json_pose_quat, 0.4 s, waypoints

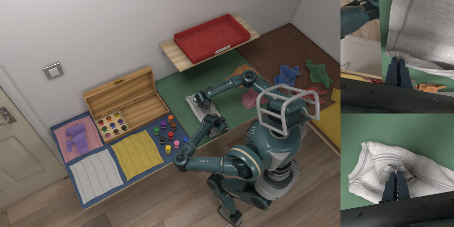R 523 -52 43, 17 -43 -89, -93 -37 0, 4. L 323 -33 32, -16 -62 -77, 97 -24 -1, 3. Base. Camera -69 864 1570, 38 -39 -84, -70 -72 2
{"right": {"position": [0.523, -0.052, 0.043], "rotation": [0.133, 0.804, -0.544, 0.199], "gripper": 0.004}, "left": {"position": [0.323, -0.033, 0.032], "rotation": [0.206, 0.738, 0.583, -0.271], "gripper": 0.003}, "base": [0.000, 0.000, 0.000]}

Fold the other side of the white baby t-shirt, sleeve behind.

{"right": {"position": [0.528, -0.064, 0.051], "rotation": [0.125, 0.769, -0.604, 0.167], "gripper": 0.005}, "left": {"position": [0.323, -0.035, 0.034], "gripper": 0.002}, "base": [0.000, 0.000, 0.001]}
